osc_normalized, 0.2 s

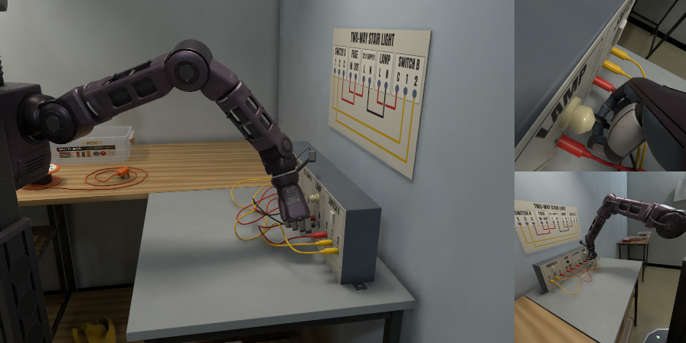R 131 -697 858, 38 -20 -90, -90 -31 -31, 2, tips 14 28 90, 16 47 92, 5 38 53, -9 35 47, -18 35 43. Base. Camera -782 -731 1309, 93 15 -32, 16 -99 0

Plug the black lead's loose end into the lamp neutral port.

[0.014, -0.023, 0.001, 0.000, 0.000, 0.000, 1.00, 0.007, 0.023, -0.025, 0.010, -0.022, -0.025, 0.000, 0.000, 0.000, 0.000, 0.000, 0.000, 0.000, 0.000, 0.000, 0.000, 0.000, 0.000]
